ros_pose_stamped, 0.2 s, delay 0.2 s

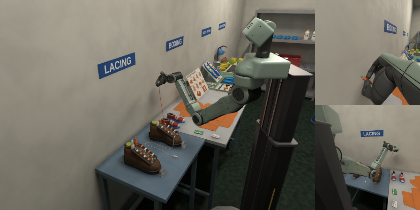R 555 -646 384, 66 -27 -70, -11 -96 27, 0, tips 23 43 130, 25 67 131, 8 54 76, -14 52 68. Base. Camera 508 1066 1002, 2 -90 -43, -100 -2 -1
pose: {position: {x: 0.5545, y: -0.6458, z: 0.3836}, orientation: {x: 0.923, y: -0.003, z: 0.357, w: 0.146}}
gripper: {position: 0.0000}
thumb: {thumb_x: 0.0230, thumb_y: 0.0429, thumb_z: 0.1296}
index: {index_x: 0.0248, index_y: 0.0667, index_z: 0.1305}
middle: {middle_x: 0.0080, middle_y: 0.0543, middle_z: 0.0759}
ring: {ring_x: -0.0141, ring_y: 0.0516, ring_z: 0.0676}
base: {forward: 0.0000, left: 0.0000, turn_left: 0.000}

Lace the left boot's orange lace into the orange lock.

pose: {position: {x: 0.5648, y: -0.5551, z: 0.4318}, orientation: {x: 0.917, y: 0.109, z: 0.302, w: 0.236}}
thumb: {thumb_x: 0.0270, thumb_y: 0.0708, thumb_z: 0.1106}
index: {index_x: 0.0318, index_y: 0.0407, index_z: 0.1085}
middle: {middle_x: 0.0080, middle_y: 0.0543, middle_z: 0.0760}
ring: {ring_x: -0.0141, ring_y: 0.0521, ring_z: 0.0670}
base: {forward: 0.0002, left: 0.0000, turn_left: 0.000}
